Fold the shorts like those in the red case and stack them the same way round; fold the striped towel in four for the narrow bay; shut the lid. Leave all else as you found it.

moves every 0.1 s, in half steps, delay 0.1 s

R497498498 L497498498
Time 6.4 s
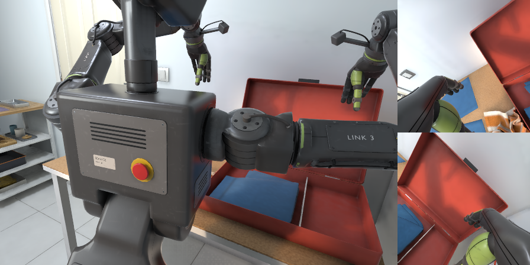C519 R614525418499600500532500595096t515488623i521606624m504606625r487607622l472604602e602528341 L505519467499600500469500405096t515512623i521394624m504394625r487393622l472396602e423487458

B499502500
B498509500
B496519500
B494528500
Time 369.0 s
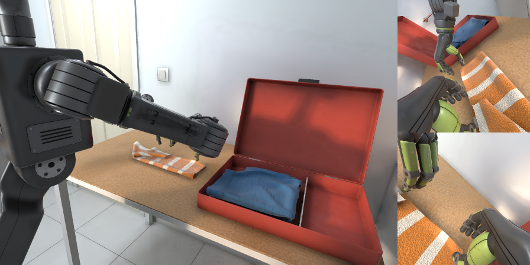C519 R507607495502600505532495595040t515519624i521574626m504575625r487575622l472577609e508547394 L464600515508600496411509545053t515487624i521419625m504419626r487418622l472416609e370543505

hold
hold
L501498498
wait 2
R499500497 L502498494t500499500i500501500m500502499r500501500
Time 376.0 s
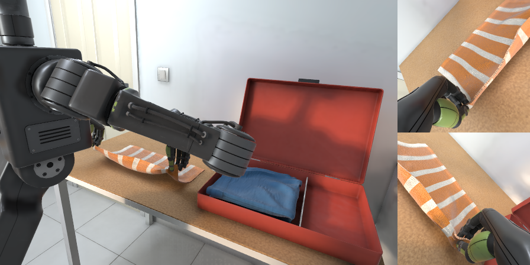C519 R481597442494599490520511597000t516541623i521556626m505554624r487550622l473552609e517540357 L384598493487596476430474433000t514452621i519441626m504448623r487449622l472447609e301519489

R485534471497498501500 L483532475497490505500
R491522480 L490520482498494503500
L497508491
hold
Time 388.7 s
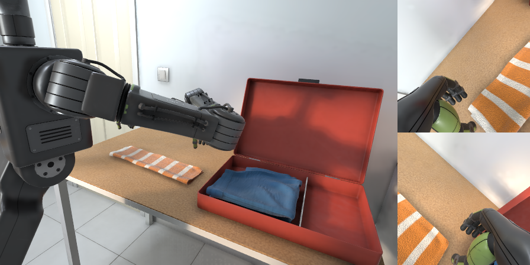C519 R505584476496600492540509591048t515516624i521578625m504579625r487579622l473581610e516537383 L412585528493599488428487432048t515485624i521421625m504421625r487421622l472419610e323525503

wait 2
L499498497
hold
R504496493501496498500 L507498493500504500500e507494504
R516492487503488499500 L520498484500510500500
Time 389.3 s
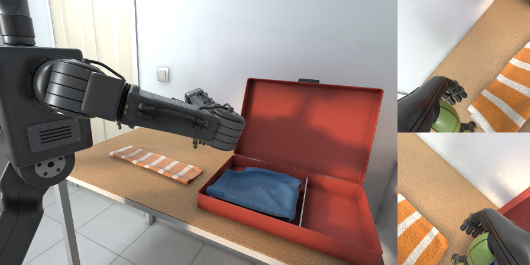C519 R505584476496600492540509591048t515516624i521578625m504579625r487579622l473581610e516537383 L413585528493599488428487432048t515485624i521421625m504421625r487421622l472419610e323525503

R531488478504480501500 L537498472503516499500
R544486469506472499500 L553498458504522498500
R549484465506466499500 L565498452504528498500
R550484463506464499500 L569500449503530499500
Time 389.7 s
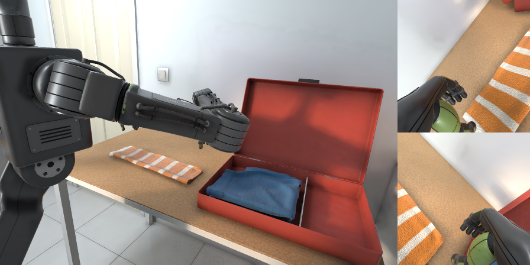C519 R511582472497600494527506596048t515516624i521578625m504579625r487579622l473581610e518535376 L420585523493599490420488441048t515485624i521421625m504421625r487421622l472419610e328525505

R546486466506464499500 L569502449504530501500
R544490466506464499500 L566502450504530498500
R544492466504464498500 L567502448504530498500e564506511
R541494467504464498500 L570502448504530498500
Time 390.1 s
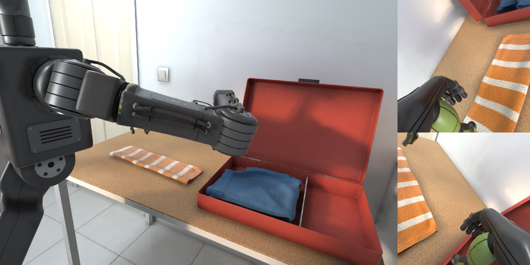C519 R522580465499600498500502600048t515516624i521578625m504579625r487579622l473581610e520533367 L435586513491599495409490460048t515485624i521421625m504421625r487421622l472419610e341529509

R542496465503462499500 L574502446502530497500
R542500465500462500500 L575506444499532497500
R542498465500464500500 L577506441499532497500
R541498467500464500500 L578508439499532497500
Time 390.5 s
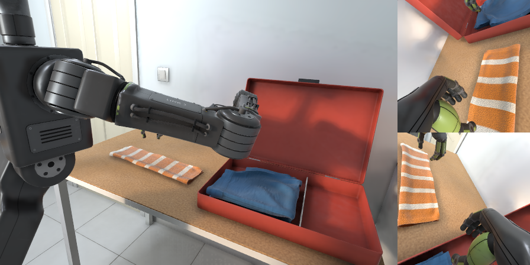C519 R531579458500600500473500596048t515516624i521578625m504579625r487579622l473581610e520532364 L451587501492600498402492482048t515485624i521421625m504421625r487421622l472419610e356531510

R538498467500464500500 L578508439501534496500e584508488
R532496469501464498500 L577510441501534496500e585506484
R526496474501464498500 L575512444501532496500
R518498480498466499500 L570512448499532497500
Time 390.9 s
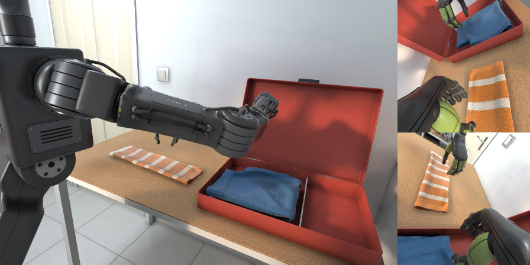C519 R540579451499600500448499585048t515516624i521578625m504579625r487579622l473581610e520533367 L469590488493600500401493508048t515485624i521421625m504421625r487421622l472419610e374533507

R510498485498470499500 L569516449501530498500
R508496488498480499500 L572524449501526498500
R505496489500486500500 L573532447499524497500
R502498489500486500500 L573540447499526497500
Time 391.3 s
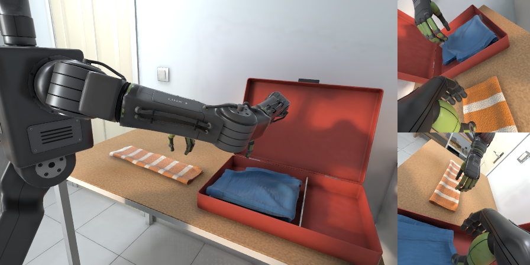C519 R544579447499600500431500573048t515516624i521578625m504579625r487579622l473581610e519532373 L486594477494600502405494530048t515485624i521421625m504421625r487421622l472419610e392536500

R500498493500488500500 L562542457501524498500
R499496497498490499500 L545536467501518498500
R497496498498494499500 L525522483500512500500
L506508494
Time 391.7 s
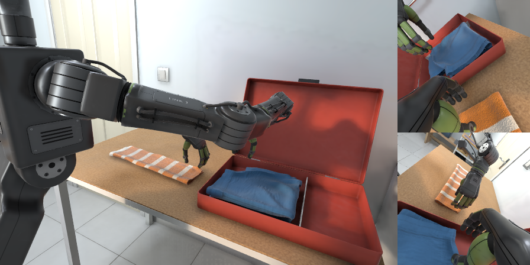C519 R545579446499600500425499566048t515516624i521578625m504579625r487579622l473581610e519531375 L500603468495600502411495546048t515485624i521421625m504421625r487421622l472419610e407542487

hold
L494498501501500498500
hold
hold
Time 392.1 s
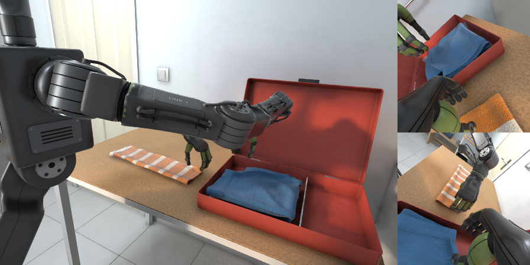C519 R545579446499600500424500565048t515516624i521578625m504579625r487579622l473581610e519531375 L501604467495600502412495548048t515485624i521421625m504421625r487421622l472419610e409542485

hold
hold
R494496501 L494496501
hold
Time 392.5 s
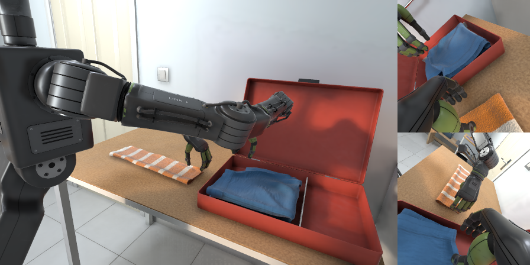C519 R545579446499600500424500565048t515516624i521578625m504579625r487579622l473581610e519531375 L501604467495600503412495548048t515485624i521421625m504421625r487421622l472419610e409542485

R494498501
Re499494504
hold
Lt500502500i500498500m500498500r500498500l500498500
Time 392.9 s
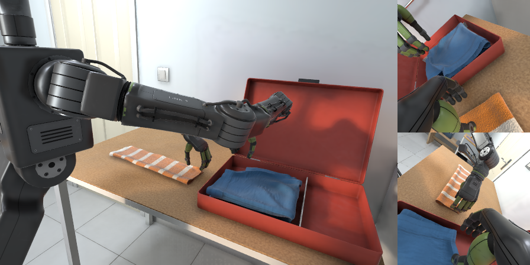C519 R544579446499600500424500565048t515516624i521578625m504579625r487579622l473581610e519531376 L501604468495600503412495548048t515485624i521421625m504421625r487421622l472419610e409542485

L496510499
L496522499
L496532499
L496534499
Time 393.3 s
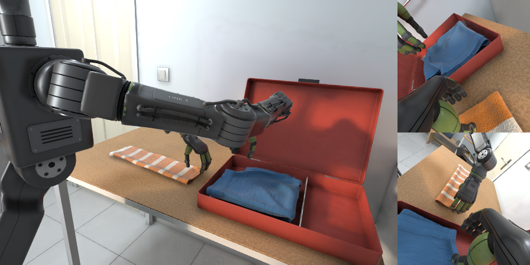C519 R545579446499600500424500565048t515516624i521578625m504579625r487579622l473581610e519530375 L501608468495600502412495548051t515486624i521420625m504420625r487419622l472417610e409544484

L496530499
L497524498e509506487
L497518498
L497510501
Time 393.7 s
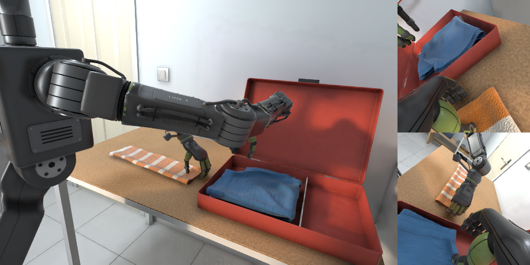C519 R545579446499600500424500565048t515516624i521578625m504579625r487579622l473581610e519530375 L501614467495600502412495548052t515486624i521420625m504420625r487419622l472417610e410547482

L496506499
L496504499
hold
hold
L493504503502500501500t500496500i500502500m500501500r500506500l500506500
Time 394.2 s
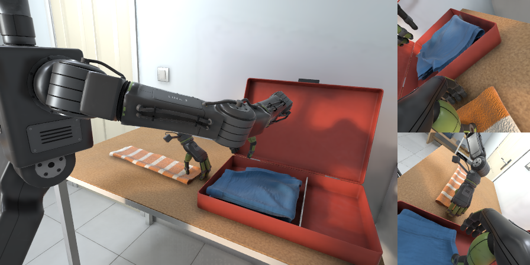C519 R544579446499600500424500565048t515516624i521578625m504579625r487579622l473581610e519530376 L501615467495600503412495548052t515487624i521420625m504420625r487419622l472417610e410547481

L491504503502500504500t501488499i499506500m500503500
L488504504t501479497i499511499m500506499
L488504504501500503500t501478496i499513499m500506499r500502500
L488504504502500504500t502476493i500516497m500508498r500504500l501504500
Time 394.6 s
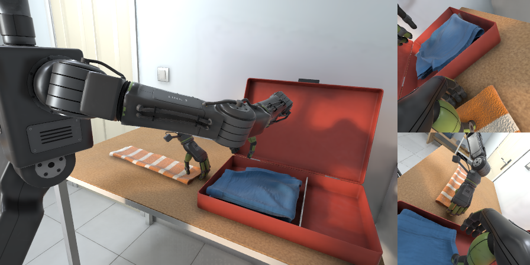C519 R545579446499600500424500565048t515516624i521578625m504579625r487579622l473581610e519530376 L500615468494600504412493548042t515479624i521422625m504423625r487425622l472423610e410547481

L489504502t502477493i500515497m500510499r500506500l501506500
R497496498 L491502503t502482494i500512497m500509498r500507500l500507500
R497496498 L492500502502500501500i500509498m500508499r500506500l500506500
L489498502t501488496i500510498m500506499r500506500l500506500
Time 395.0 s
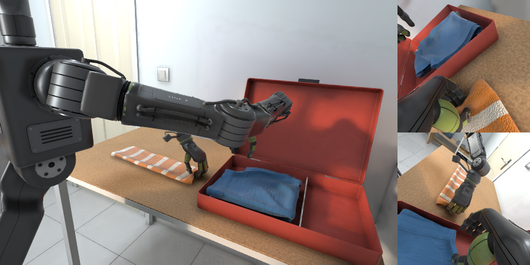C519 R544579446499600500424500565048t515516624i521578625m504579625r487579622l473581610e519530376 L499616469492600504413491548009t516459619i521437623m504433623r487431622l473429610e410546482

L489498502m500506500r500505500
Lt501489496r500504500l500504500
Lt501493498i499509498r500503500l500503500
Lt500497500i500506499m500504499r500503500l500503500
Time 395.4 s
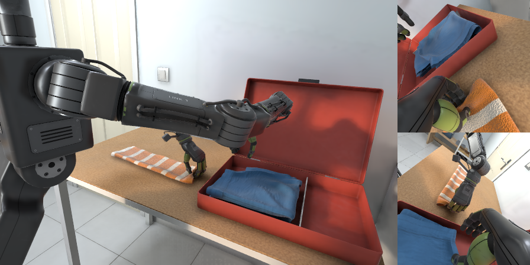C519 R545579446499600500424500565048t515516624i521578625m504579625r487579622l473581610e519530375 L498616469492600505413490548006t516458620i521437624m504436624r487437622l472435610e409546483

Lt500501501i500505499m500503499r500503500l500503500
Lt499503502i500503500m500502500
Lt499504502i500502500r500502500
Lt499505502m500501500
L492502502t499500500i500505499m500503500r500502500l500501500
L491502503t500496499i500507498m500504499
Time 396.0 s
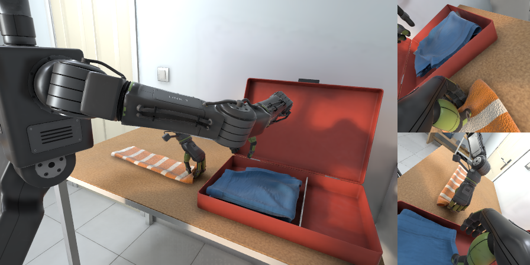C519 R545579446499600500424500565048t515516624i521578625m504579625r487579622l473581610e519530375 L498615469492600505413490548009t516461622i521437625m504437625r487441622l472439610e409546483

L490502505t501487495i499511496m500506498
Lt502480492i499514495m501508497l500501500
Lt502480491i499514495r500501499
Li499515495r500502499
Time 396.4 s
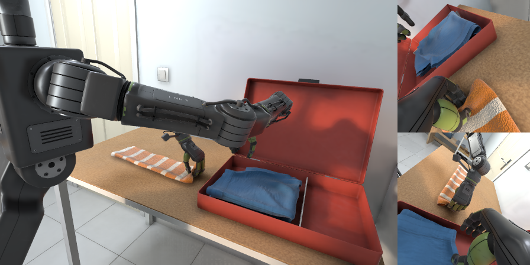C519 R544579446499600500424500565048t515516624i521578625m504579625r487579622l473581610e519530375 L497615469492600505413490548005t516459622i521439625m504438625r487442622l472440610e408546483

Lm500508497l500501500
Lt502481491
Lt502480491i500516494m500509497l500501500
Lr500502500
Ll500501500
Li499517494
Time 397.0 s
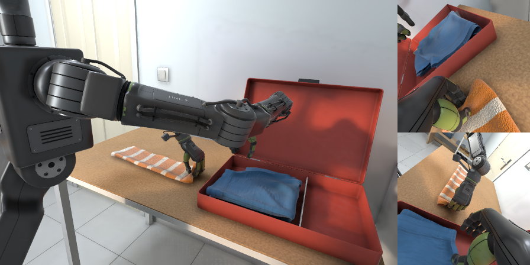C519 R544579446499600500424500565048t515516624i521578625m504579625r487579622l473581610e519530376 L497615469492600505413490548005t516458622i521438625m504439625r487444622l472442610e408546483

hold
hold
L493490503i500517494
L491476503l500501500
L490460505498500499500t503479490m500509496
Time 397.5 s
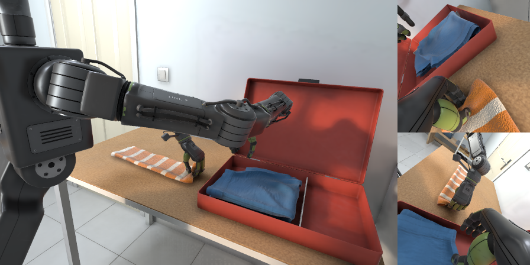C519 R544579446499600500424500565048t515516624i521578625m504579625r487579622l473581610e519530376 L497615469491600505413490548005t516459622i520439625m504439625r487444622l472443610e408546484

L490446505496500495500
L484442506497500493500
L477442509499500494500r500501500
L475444512498500496500e475474531
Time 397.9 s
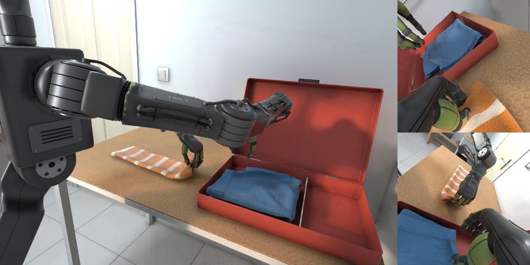C519 R545579446499600500424500565048t515516624i521578625m504579625r487579622l473581610e519530375 L495605471494600504413493548004t516459622i521439625m503439625r487444622l472443610e404543490

L474448514497500498500e474474529
L473450516496500495500
L470450516496500495500
L466452519496500495500
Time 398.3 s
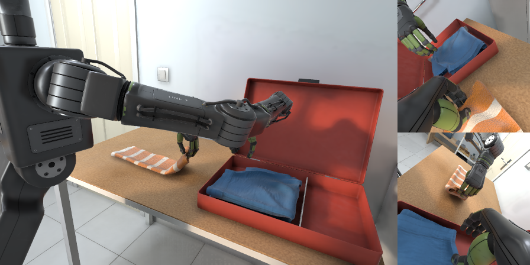C519 R545579446499600500424500565048t515516624i521578625m504579625r487579622l473581610e519530375 L490594474497600502412497548004t516459622i521439625m503439625r487445622l472443610e397538497

L464456519496500495500
L461458523497502493500
L461462523
L469470518498500496500
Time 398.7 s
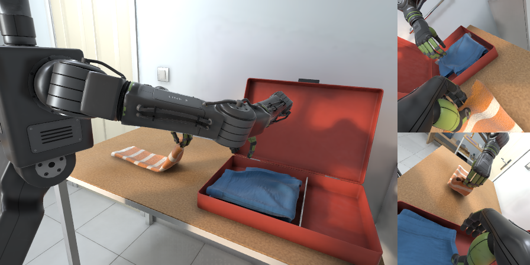C519 R544579446499600500424500565048t515516624i521578625m504579625r487579622l473581610e519530375 L483585478501600500413501548004t516458622i521439625m503439625r487445622l472443610e387535502

L476478511
L485488505
hold
hold
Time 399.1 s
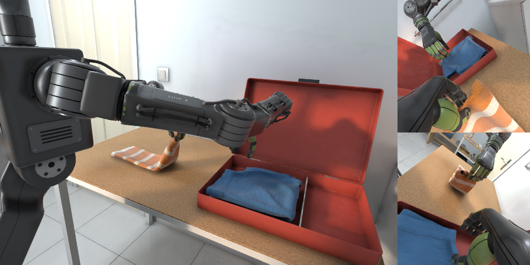C519 R544579446499600500424500565048t515516624i521578625m504579625r487579622l473581610e519530375 L478580481503600499413503548004t516458622i521439626m503439625r487445622l472443610e382534505

hold
hold
L494496501
R488496504501498498500 L487492506499500497500
R478496507 L477486514
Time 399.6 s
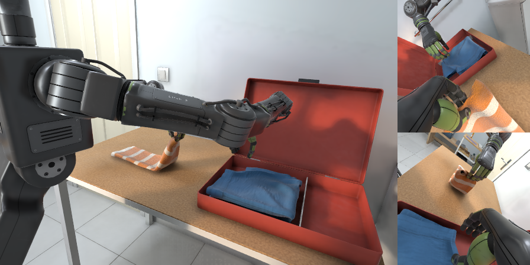C519 R544579446499600500424500565048t515516624i521578625m504579625r487579622l473581610e519530375 L478580481503600499413503549004t516458622i521439626m503439625r487445622l472443610e382534505

R468498512500498500500 L464480522498500496500e468492512
R460498517500496500500 L454476527496502495500e457490515
R455498521500496500500 L450482529496502495500
R454496523500496500500 L447488530496500495500
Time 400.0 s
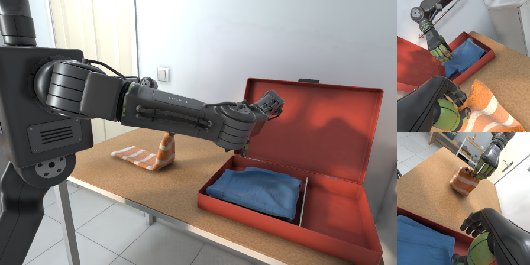C519 R538579450500600500423500563048t515516624i521578625m504579625r487579622l473581610e519531375 L470576486506600497413507549004t516458622i521439626m503439625r487445622l472443610e374532508

R453496524500496500500 L447492530496500495500
R453496524 L448496533498502496500
R452498522500496500500 L448498533498502496500
R452498522 L447500530498500496500
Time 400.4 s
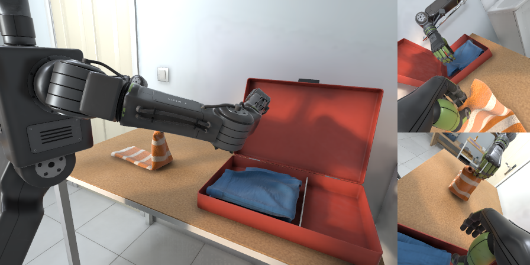C519 R529579454500600500421500562048t515516624i521578625m504579625r487579622l473581610e519533376 L461575492509599495414510549004t516458622i521439626m503439625r487445622l472443610e362533509

R453498524500496500500e496502517 L447498530498500496500
R454498523e497500515 L446500532498502496500
R454498523502498501500e497500515 L449504531498502496500
R454502523502498501500e495506518 L448512528498500496500
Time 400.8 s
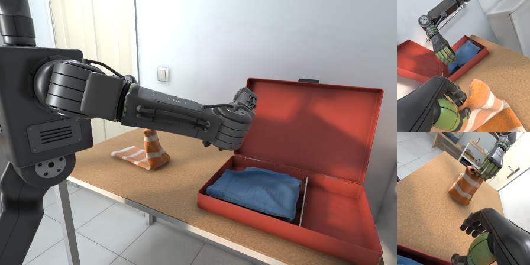C519 R520579460500600499420500559048t515516624i521578625m504579625r487579622l473581610e518534378 L450575499512599493414514550004t516458622i521439626m503439625r487445622l472443610e350534509

R455504521500496500500 L451516528498500496500
R456506519 L451522528498500496500
R456506519500498500500 L453524529
R458506520500498500500 L454526527498500496500e468502491
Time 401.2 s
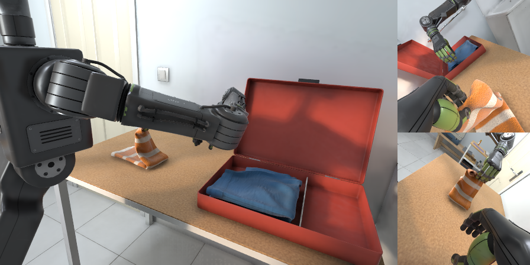C519 R509580465500600499418500558048t515516624i521578625m504579625r487579622l473581610e517535381 L438580506515598491415518550004t516458621i521439626m503439625r487445622l472443610e340535507

R458508520502496501500 L455528525498502496500
R459508519 L456532524
R462510518500498500500 L457534522498502499500
R465510518501498498500 L460536521
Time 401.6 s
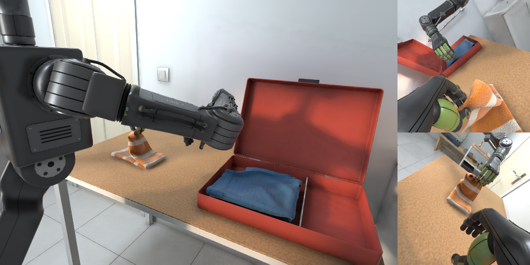C519 R500583470499600500417500556048t515516624i521578625m504579625r487579622l473581610e515537385 L428587512517598490416520550004t516458621i521439626m503439625r487445622l472443610e333536505

R466512516 L462538521499500497500
R467512514500498500500 L467540517499502497500
R473508511500496500500 L474534514
R481506507 L482522510
